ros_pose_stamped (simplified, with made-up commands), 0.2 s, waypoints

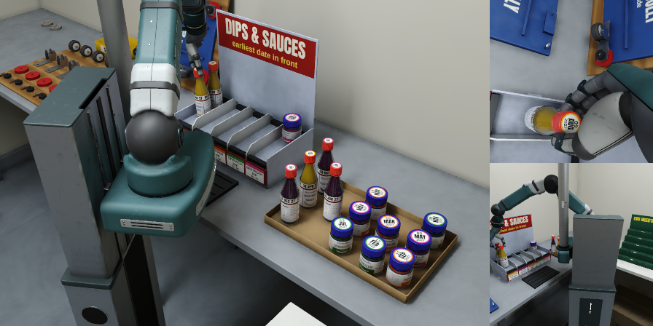R 8 598 234, 24 -32 -92, -35 85 -39, 23, tips 15 28 124, 24 67 125, 6 66 125. Base. Camera 390 -868 963, -14 80 -58, 99 15 -3
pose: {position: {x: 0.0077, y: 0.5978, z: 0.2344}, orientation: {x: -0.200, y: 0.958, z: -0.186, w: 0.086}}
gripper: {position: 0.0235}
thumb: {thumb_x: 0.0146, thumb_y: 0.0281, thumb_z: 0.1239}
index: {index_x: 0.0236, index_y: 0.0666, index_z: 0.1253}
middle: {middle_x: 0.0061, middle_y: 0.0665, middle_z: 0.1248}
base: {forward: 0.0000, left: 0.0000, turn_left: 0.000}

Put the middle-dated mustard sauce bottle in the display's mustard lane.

pose: {position: {x: 0.0078, y: 0.5979, z: 0.2354}, orientation: {x: -0.201, y: 0.957, z: -0.191, w: 0.084}}
gripper: {position: 0.0392}
thumb: {thumb_x: 0.0139, thumb_y: 0.0187, thumb_z: 0.1240}
index: {index_x: 0.0238, index_y: 0.0760, index_z: 0.1257}
middle: {middle_x: 0.0061, middle_y: 0.0759, middle_z: 0.1250}
base: {forward: 0.0005, left: 0.0000, turn_left: 0.000}
